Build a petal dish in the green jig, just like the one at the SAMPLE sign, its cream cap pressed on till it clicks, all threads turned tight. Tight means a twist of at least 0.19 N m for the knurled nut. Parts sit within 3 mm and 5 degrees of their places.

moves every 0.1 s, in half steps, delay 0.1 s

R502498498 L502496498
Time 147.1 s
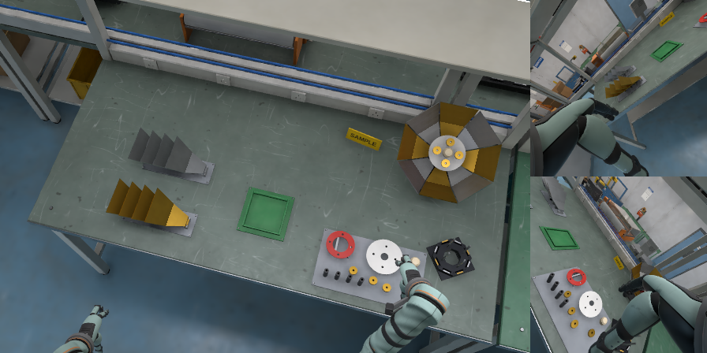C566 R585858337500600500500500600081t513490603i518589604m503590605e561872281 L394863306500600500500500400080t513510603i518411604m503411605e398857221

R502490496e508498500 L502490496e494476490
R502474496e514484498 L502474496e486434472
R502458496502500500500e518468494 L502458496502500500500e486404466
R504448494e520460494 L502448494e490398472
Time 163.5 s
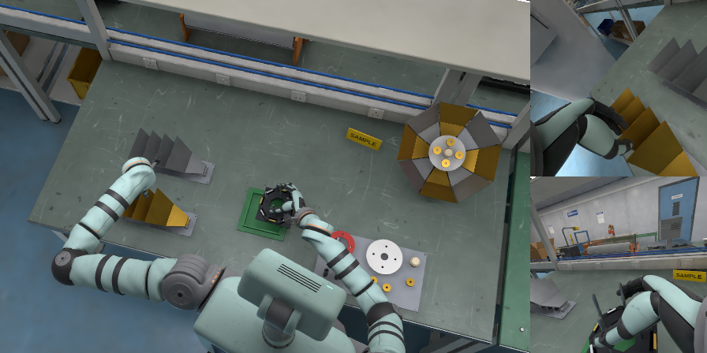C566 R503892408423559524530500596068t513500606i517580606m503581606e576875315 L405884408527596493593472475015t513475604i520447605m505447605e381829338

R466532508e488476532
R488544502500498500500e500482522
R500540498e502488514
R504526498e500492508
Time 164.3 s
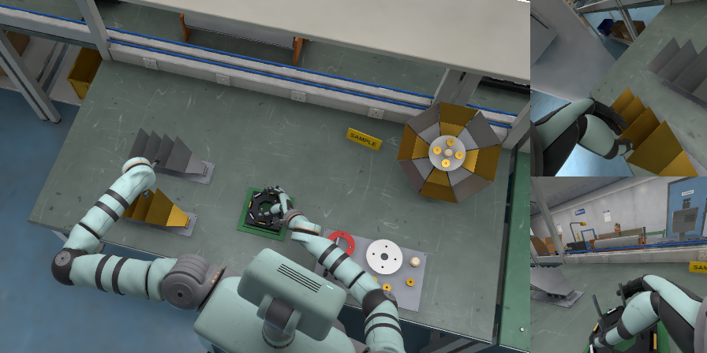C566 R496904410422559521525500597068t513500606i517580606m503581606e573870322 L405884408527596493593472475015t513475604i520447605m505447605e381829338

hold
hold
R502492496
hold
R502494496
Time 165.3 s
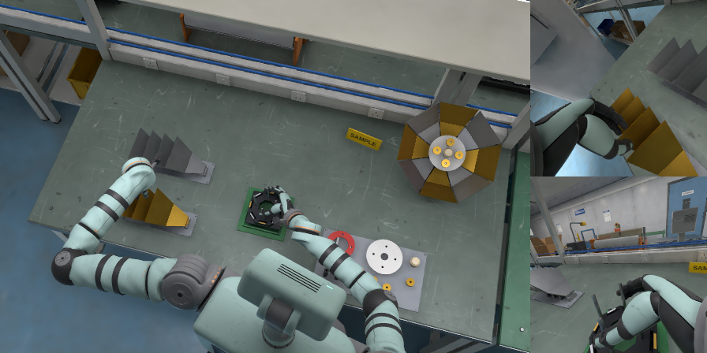C566 R496903410422559521525500597068t512500606i517580606m503581606e573870322 L405884408527596493593472475015t513475604i520447605m505447605e381829338

R498512496e496494508
R498514496500502502500e494496506
R500514496
R502512496
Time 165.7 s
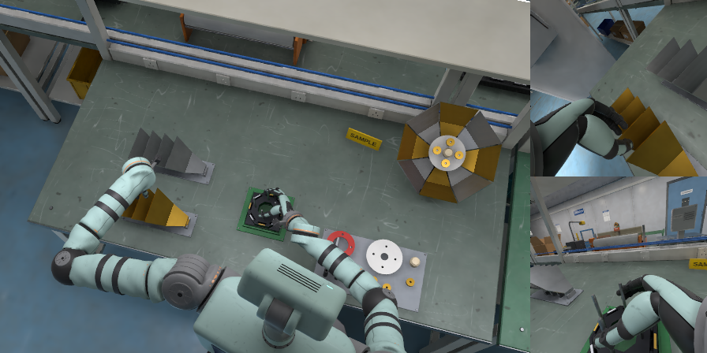C566 R496907410422558521526500597068t512500606i517580606m503581606e572869323 L405884408527596493593472475015t513475604i520447605m505447605e381829338

R504508496500500504500
R506504496502500506500e504498502
R506500498502500504500
R504496498
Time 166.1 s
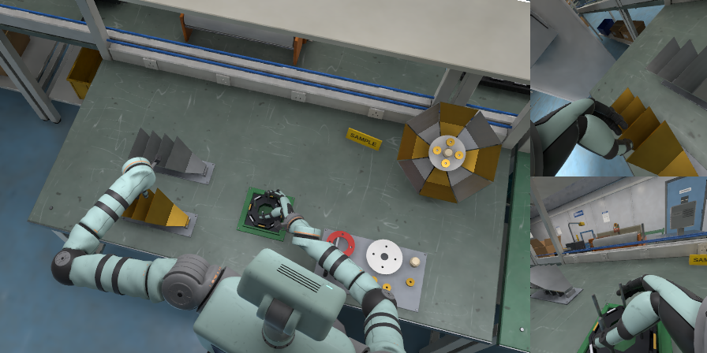C566 R496910410420556522526500596068t513500606i517580606m503581606e572870323 L405884408527596493593472475015t513475604i520447605m505447605e381829338

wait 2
Rt501518501i500488501m500494500
Rt500502500i500499500m500499500
Rt500499500i500501500m500501500
Rt500499500i500501500m500502500
Rt500499500i500501500m500502500
Rt500499500i500501500m500503500
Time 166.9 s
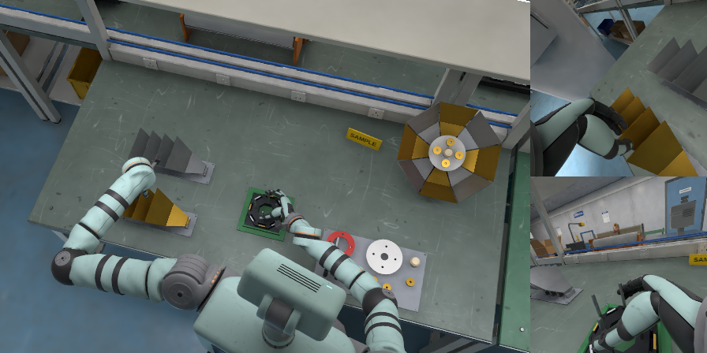C566 R497910410420556522526500596074t512497605i517583605m503583606e573870323 L405883408527596493593472475015t513475604i520447605m505447605e381829338

Rt500498500i500502500m500503500
R500498498i500502500
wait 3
Ri500499500
Ri500498500
hold
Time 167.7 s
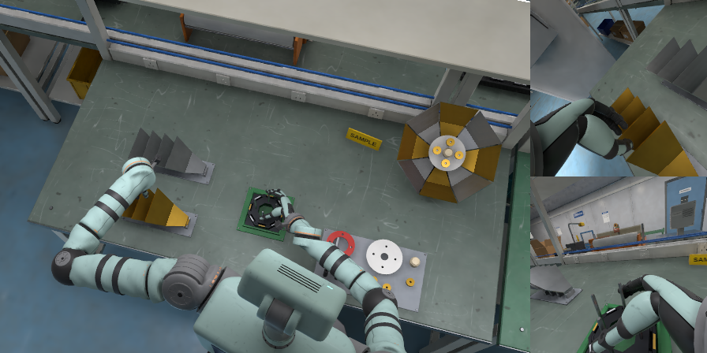C566 R497910410420556522526500596079t512495605i517586605m503586606e573870323 L405883408527596493593472475015t513475604i520447605m505447605e381829338

hold
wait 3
R502492496
R504480496
R508462496
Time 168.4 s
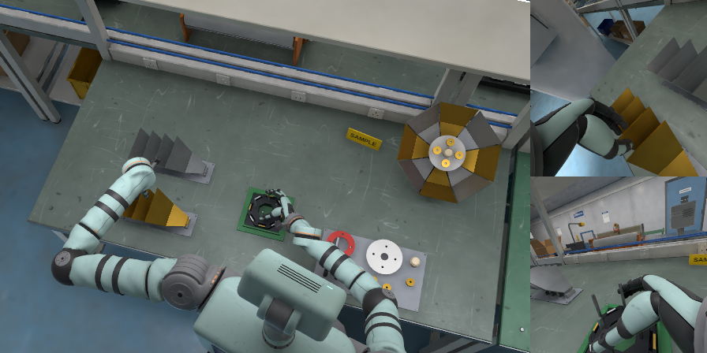C566 R497909410420556522526500597078t512495605i517585605m503586606e573870323 L405883408527596493593472475015t513475604i520447605m505447605e381829338

R512440496
R512422496t500498500i500502500m500502500
R508410496t500497499e534468520
R502416496t501497499i500502500e528468522
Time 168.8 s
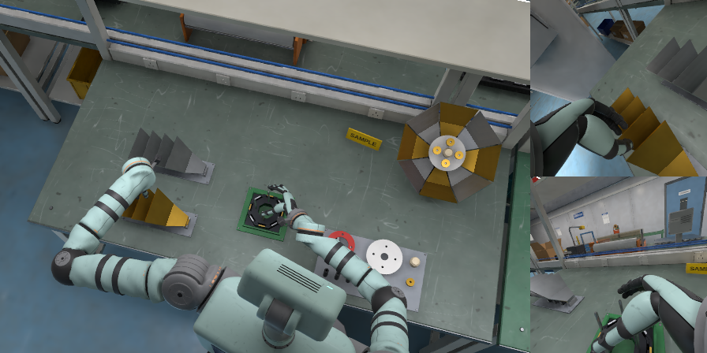C566 R499897409420556522526500596079t512495605i517585605m503586606e579867324 L405883407527596493593472475015t513475604i520447605m505447605e381829338

R500436498t501498499m500501499
R500460498t500498499i500501499
R500480496
hold
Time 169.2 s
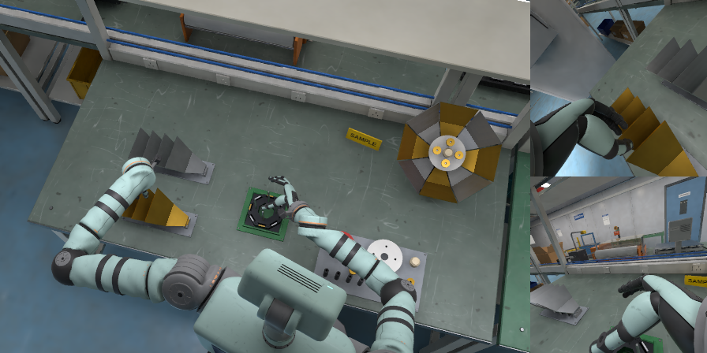C566 R499883409420556522526500596081t513492604i518587605m503588605e584862328 L405884408527596493593472475015t513475604i520447605m505447605e381829338

Rt500499500
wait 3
R500498498
hold
hold
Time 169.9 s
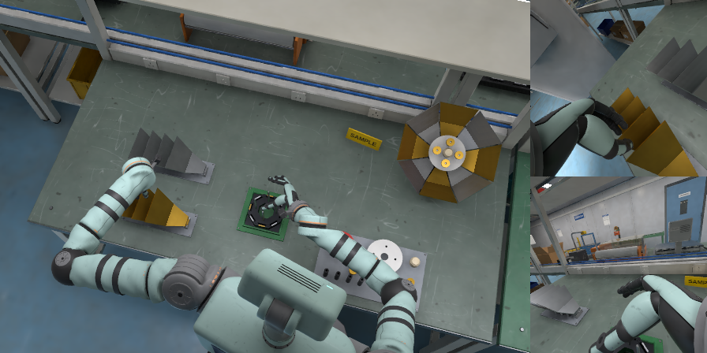C566 R499883409420556522526500596081t513490603i517585606m503588605e584861328 L405883408527596493593472475015t513475604i520447605m505447605e381829338

hold
R514496498500502500500
R554498501498508498500e522512480
R608500503494514494500e541526455
R666504494492520488500e559534429
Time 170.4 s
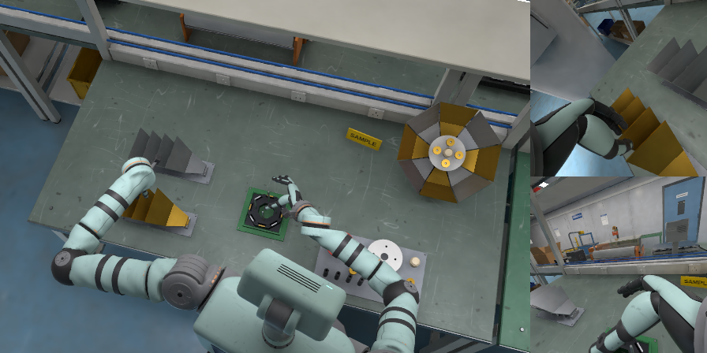C566 R504883409421557523529501596081t513490603i517585606m503588605e586863326 L405884408528596493593471475015t513475604i520447605m505447605e381829338

R718510469492522478500e575538399
R755512435490520468500e580534371
R769512392485514458500e578524349
R758504350481504446500e572506337
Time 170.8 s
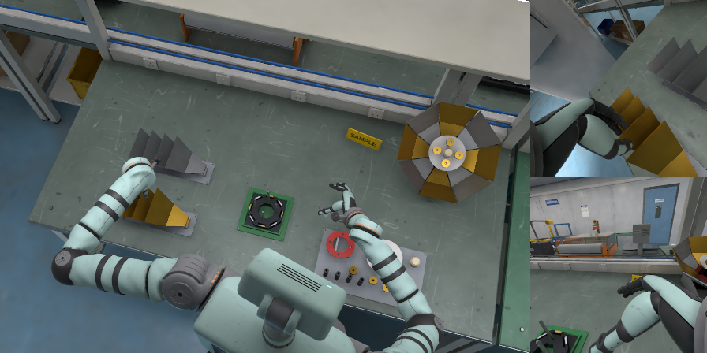C566 R551886403435570530544502590081t513490603i517585606m503588605e603870303 L405883408528596493593471475015t513475604i520447605m505447605e381829338

R728492323479492438500e562486337
R684476317477484436500e548466349
R638466332473478438500e536454373
R594462363473476448500e525452404
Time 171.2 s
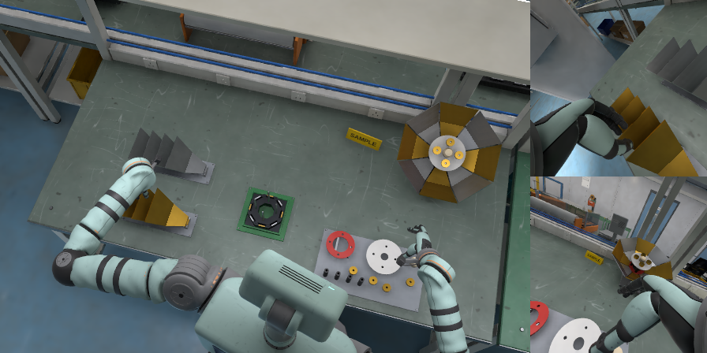C566 R602885366471594517540495592081t513490603i517585606m503588605e616868267 L405883407528596493593471476015t513475604i520447605m505447605e381829338

R559468403477480462500e517460436
R531480448486488478500e512474466
R512492482494496490500
hold
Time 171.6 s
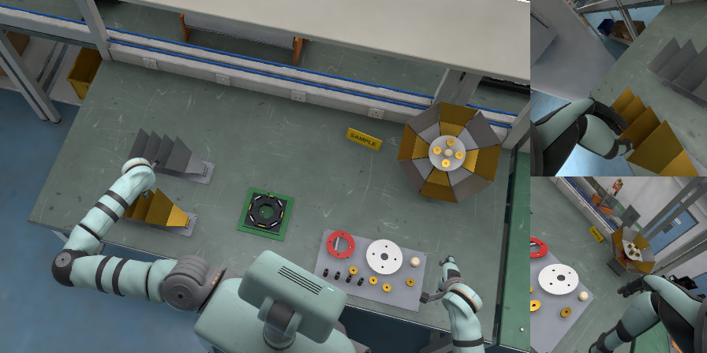C566 R617879343499600501526499597081t513490603i517585606m503588605e619860251 L405883407528596493593472475015t513475604i520447605m505447605e381829338

hold
R500498498
L502500498
L504512498
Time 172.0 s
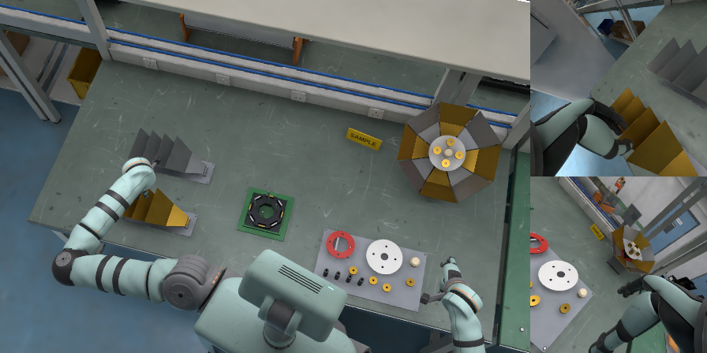C566 R618879343500600500526500597081t513490603i517585606m503588605e620860251 L405883407527596493593472475015t513475604i520447605m505447605e381829338

L508528498
L516550498
L522566498
L520562498e512542504
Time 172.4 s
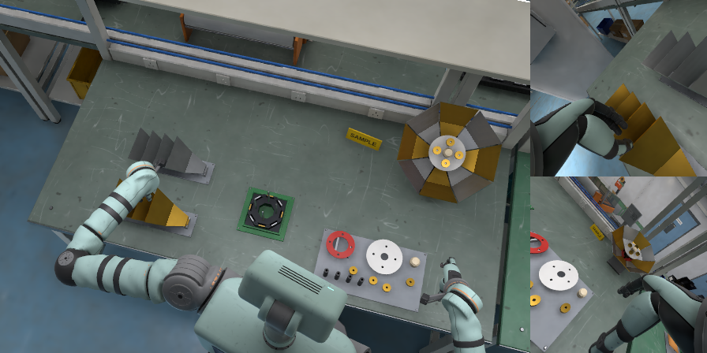C566 R618879343500600500526500597081t513490603i517585606m503588605e620859251 L407891407527596492593472475015t513475604i520447605m505447605e382832339

L516550496e512540500
L512534494
L506518496
L502506498
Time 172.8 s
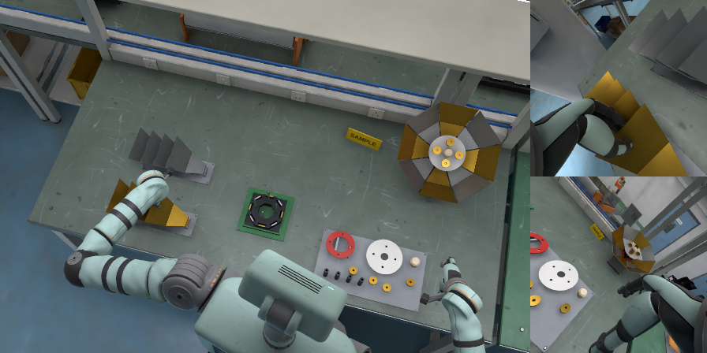C566 R618879343500600500526500597081t513490603i517585606m503588605e620860251 L411903407527596492593472475015t513475604i520447605m505447605e385840340

hold
hold
Lt500497500i500504500m500504500
Lt500495500i500505500m500505500
Li500505500m500505500
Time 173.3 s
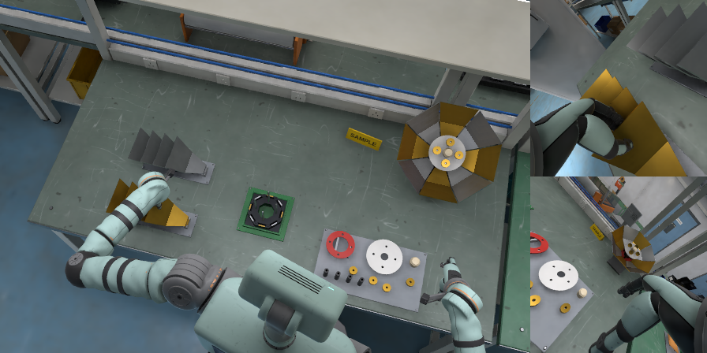C566 R618879343500600500526500597081t513490603i517585606m503588605e620860251 L411904407527596493593472475014t513474604i520448605m505447605e385841340

Lt500496500i500506500m500505500
Lt500496500i500506500m500505500
Lt500496500i500506500m500506500
Lt500499499i499502499m500501499
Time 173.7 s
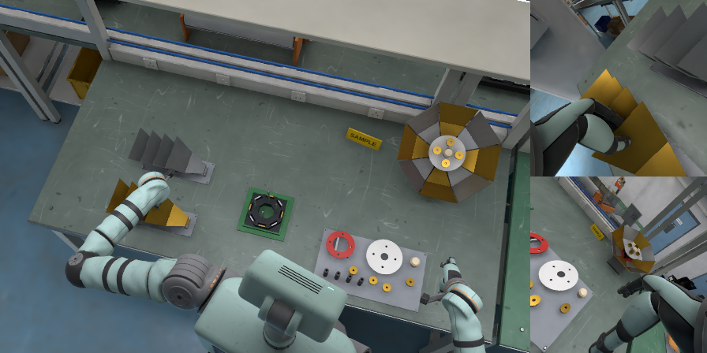C566 R618879343500600500526500597081t513490603i517585606m503588605e620860251 L411904407527596493593472475003t513469604i521454606m505454606e385841340

L502498498t500495498i498504498m500501498
Lt501490496i498505497m500502497
Li499504498
hold
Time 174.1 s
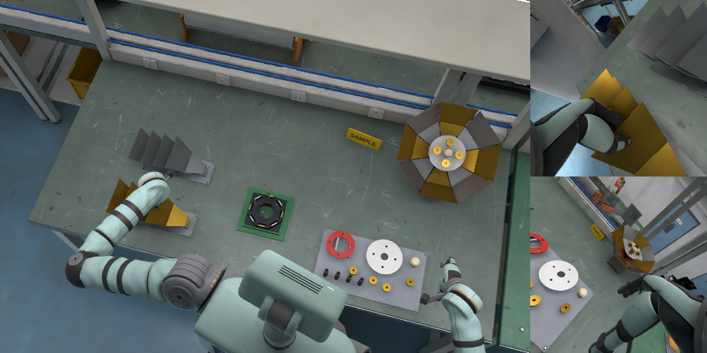C566 R618879343500600500526500597081t513490603i517585606m503588605e620860251 L411904406528596493593471476001t513469604i520456605m505455604e385841340

Lm499503499
hold
L498494498
hold
hold
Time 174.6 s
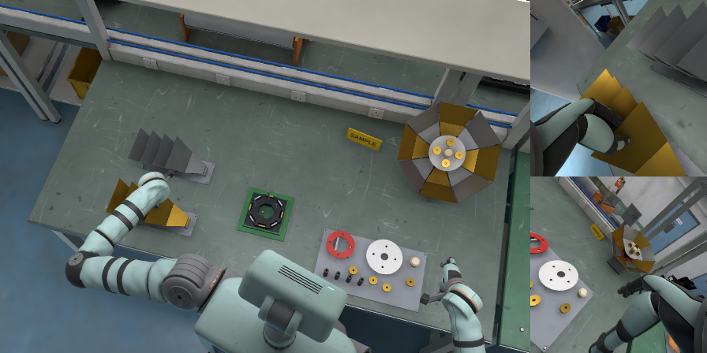C566 R618879343500600500526500597081t513490603i517585606m503588605e620860251 L411904406528596493593471476000t513468604i520456605m505455605e385841339

L500496500500500498500
L500496500498500496500
L498494498498500492500
L496492500496500482500
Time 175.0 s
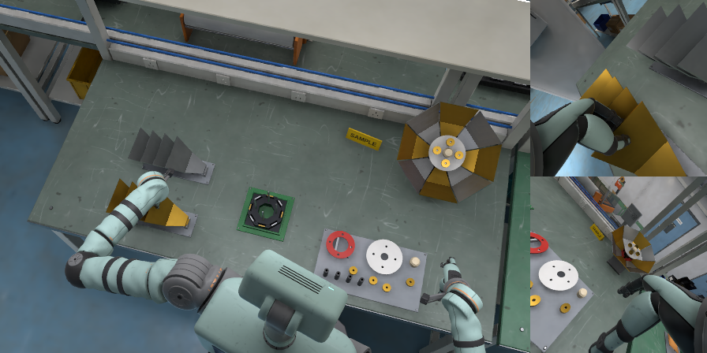C566 R618879343500600500526500597081t513490603i517585606m503588605e620860251 L411904406529595492592470476000t513468604i520456605m505455605e385841339

L496490500494500476500
L494490498494500472500
L494490498492500470500
L498488500492502468500
